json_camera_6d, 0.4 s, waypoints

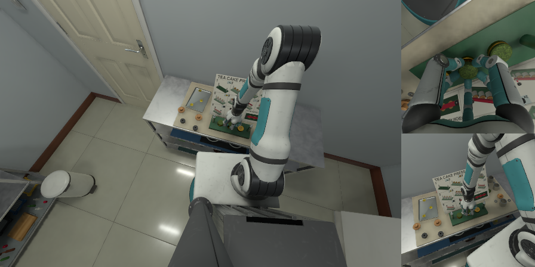R 217 -69 956, 0 41 91, 14 -91 40, 36, tips 0 -25 146, 24 -7 147, 16 21 146, -16 21 147, -25 -8 146. Base. Camera 919, 0 -40 -92
{"arm": {"position": [0.217, -0.069, 0.956], "rotation": [-0.991, -0.124, 0.057, 0.137, -0.905, 0.403], "gripper": 0.036, "thumb": [0.000, -0.025, 0.146], "index": [0.024, -0.007, 0.147], "middle": [0.016, 0.021, 0.146], "ring": [-0.016, 0.021, 0.147], "little": [-0.025, -0.008, 0.146]}, "base": [0.000, 0.000, 0.000]}

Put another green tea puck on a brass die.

{"arm": {"position": [0.217, -0.063, 0.967], "rotation": [-0.991, -0.125, 0.057, 0.137, -0.907, 0.399], "gripper": 0.021, "thumb": [0.000, -0.017, 0.143], "index": [0.012, -0.003, 0.141], "middle": [0.008, 0.011, 0.140], "ring": [-0.007, 0.011, 0.141], "little": [-0.014, -0.004, 0.141]}, "base": [0.000, 0.000, 0.000]}
